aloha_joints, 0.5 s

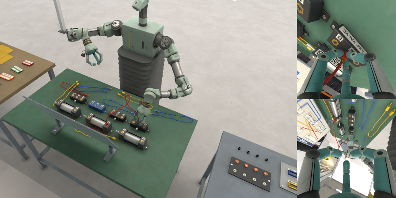R joints 65 59 -43 133 -108 80 72, 419 -135 351, 31 70 -64, -91 41 0, 27, tips 0 -21 133, 19 11 133, -19 10 133. L joints 34 45 -42 109 73 -96 59, 520 264 52, 40 -10 -91, -88 22 -42, 9, tips 0 8 142, 12 -9 145, -11 -9 146. Torso joints 434. Base. Camera 1331 688 1234, -64 -29 -71, -46 88 6
[0.590, 0.793, -0.738, 1.907, 1.276, -1.681, 1.031, 0.06, 0.000, 0.008, 0.142, 0.012, -0.009, 0.145, -0.011, -0.009, 0.146, 1.136, 1.030, -0.743, 2.319, -1.889, 1.395, 1.250, 0.19, 0.000, -0.021, 0.133, 0.019, 0.011, 0.133, -0.019, 0.010, 0.133, 0.434, 0.000, 0.000, 0.000]

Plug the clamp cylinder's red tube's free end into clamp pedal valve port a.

[0.602, 0.796, -0.743, 1.918, 1.308, -1.716, 1.055, 0.08, 0.000, 0.010, 0.142, 0.013, -0.010, 0.146, -0.013, -0.010, 0.146, 1.138, 1.031, -0.741, 2.322, -1.888, 1.396, 1.253, 0.19, 0.000, -0.022, 0.132, 0.018, 0.011, 0.132, -0.020, 0.011, 0.133, 0.434, 0.000, 0.000, 0.000]
